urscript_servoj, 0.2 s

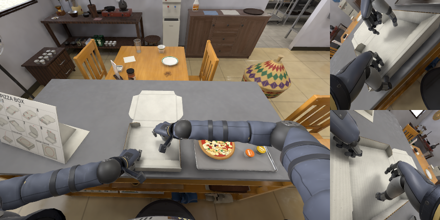R joints 61 26 -97 104 34 -48 42, 448 34 53, 1 0 -100, 62 78 1, 47, tips 16 3 124, 15 86 125, 6 43 74, -10 40 66, -21 39 60. L joints 19 53 -71 131 4 -69 65, 325 147 25, -8 2 -100, -96 26 8, 21, tips 17 -21 107, 17 -71 105, 6 -44 72, -10 -40 65, -21 -39 58. Torso joints 832. Base. Camera 126 3 678, 64 2 -77, 4 -100 0
servoj([1.0601, 0.4604, -1.6867, 1.8080, 0.6007, -0.8331, 0.7391]) # right
rq_move(131) # right
set_thumb([0.016, 0.003, 0.124]) # right
set_index([0.015, 0.086, 0.125]) # right
set_middle([0.006, 0.043, 0.074]) # right
set_ring([-0.010, 0.040, 0.066]) # right
set_little([-0.021, 0.039, 0.060]) # right
servoj([0.3264, 0.9229, -1.2429, 2.2858, 0.0739, -1.2065, 1.1391]) # left
rq_move(199) # left
set_thumb([0.017, -0.021, 0.107]) # left
set_index([0.017, -0.071, 0.105]) # left
set_middle([0.006, -0.044, 0.072]) # left
set_ring([-0.010, -0.040, 0.065]) # left
set_little([-0.021, -0.039, 0.058]) # left
set_torso([0.832])
set_base([0.000, 0.000, 0.0000])

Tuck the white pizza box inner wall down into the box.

servoj([1.0850, 0.5070, -1.6788, 1.9335, 0.6286, -0.9134, 0.7480]) # right
rq_move(160) # right
set_thumb([0.015, 0.013, 0.110]) # right
set_index([0.016, 0.078, 0.107]) # right
servoj([0.3277, 0.9191, -1.2468, 2.2721, 0.0797, -1.2021, 1.1323]) # left
rq_move(198) # left
set_thumb([0.016, -0.022, 0.106]) # left
set_index([0.017, -0.072, 0.108]) # left
set_middle([0.006, -0.044, 0.073]) # left
set_ring([-0.010, -0.041, 0.065]) # left
set_base([0.000, 0.000, -0.0002])
